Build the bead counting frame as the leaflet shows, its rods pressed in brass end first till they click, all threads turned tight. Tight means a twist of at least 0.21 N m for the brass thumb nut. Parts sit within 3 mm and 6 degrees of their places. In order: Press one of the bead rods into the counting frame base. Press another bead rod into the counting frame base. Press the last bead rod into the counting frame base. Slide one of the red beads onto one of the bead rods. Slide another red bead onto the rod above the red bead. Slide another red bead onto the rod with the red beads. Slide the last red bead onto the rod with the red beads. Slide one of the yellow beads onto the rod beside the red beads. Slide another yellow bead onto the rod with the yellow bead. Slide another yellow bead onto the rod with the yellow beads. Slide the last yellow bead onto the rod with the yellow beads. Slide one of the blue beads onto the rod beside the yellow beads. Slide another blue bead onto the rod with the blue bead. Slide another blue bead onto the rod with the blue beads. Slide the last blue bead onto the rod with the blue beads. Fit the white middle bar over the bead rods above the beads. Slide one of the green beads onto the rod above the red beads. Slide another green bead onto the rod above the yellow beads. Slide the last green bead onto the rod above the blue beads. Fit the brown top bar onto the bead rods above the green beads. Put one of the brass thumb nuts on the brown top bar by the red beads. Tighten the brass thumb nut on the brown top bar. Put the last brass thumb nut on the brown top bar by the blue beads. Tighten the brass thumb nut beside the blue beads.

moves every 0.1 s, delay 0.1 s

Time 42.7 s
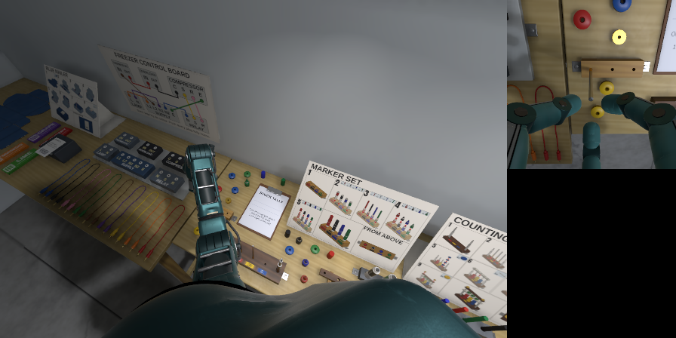C552 R451679365500600499555499417025t500479653i518510652m482511652e478635289 E465552

R501501500
hold
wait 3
R500500501
hold
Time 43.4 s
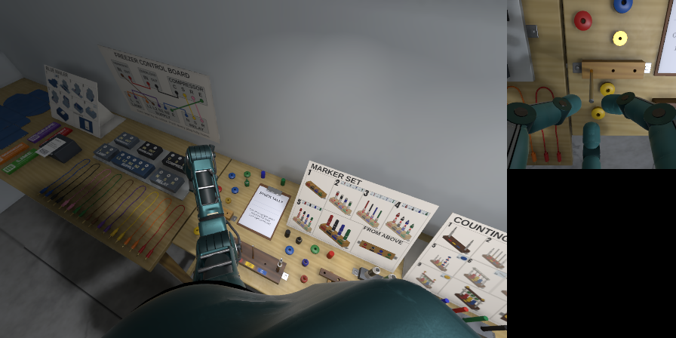C552 R451679365500600500555500417025t500479653i518510652m482511652e478635288 E465552

hold
hold
R500507499
R500516499
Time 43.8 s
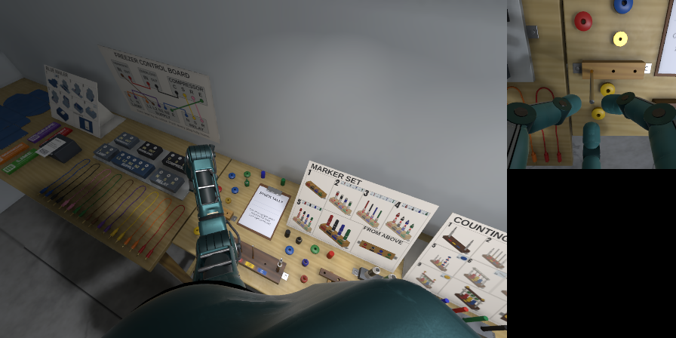C552 R451679366500600500555500417025t500479653i518510652m482511652e478635289 E465552

R500530499
R500539500t500503500i498499500m502499500
R500539500t500502499i498499499m502499499
R500532500t500506498i493496497m507496497
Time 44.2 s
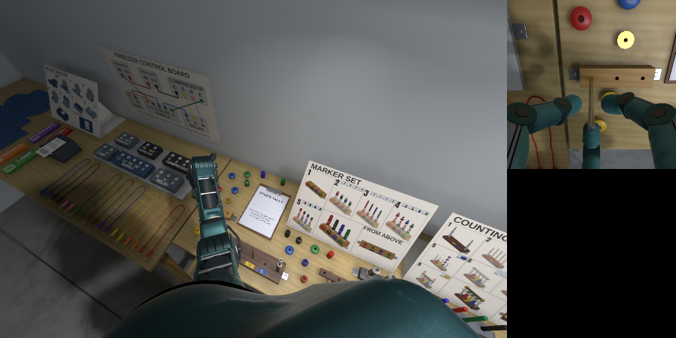C552 R451693365500600499555499417023t500480653i517510652m483510652e478636287 E465552

R501523500t500503500i497498500m503498500
R501514499501500500500t500503499i496498499m504498499
R500506500t500499501i502501502m498501502
Rt500501500i499499500m501499500
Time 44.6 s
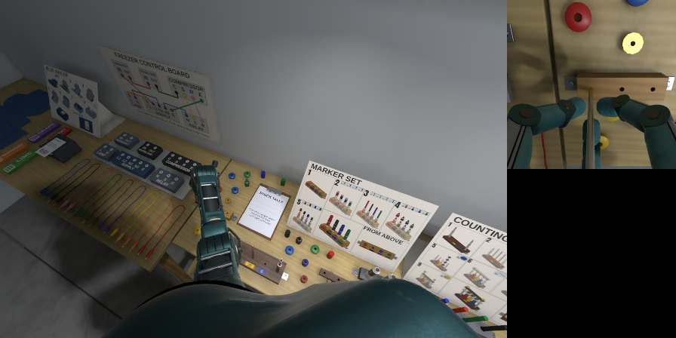C552 R452702365500600500555500417014t500484651i513507651m487508651e478636287 E465552

R500500500t500505498i493496497m506496497
R500500500t500501500i499499500m501499500
Rt500503499i495497498m504497498
Rt500501502i500500502m500500502
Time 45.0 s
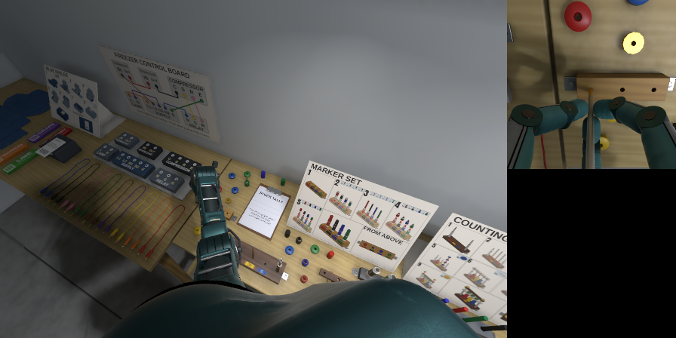C552 R451702365500600500555500417008t500487651i510506651m489506651e479636287 E465552

Rt500502501i499499502
Rt500502501i499499502m501500502
Rt500504501i497498501m503498501
Rt500504500i495497500m504498500
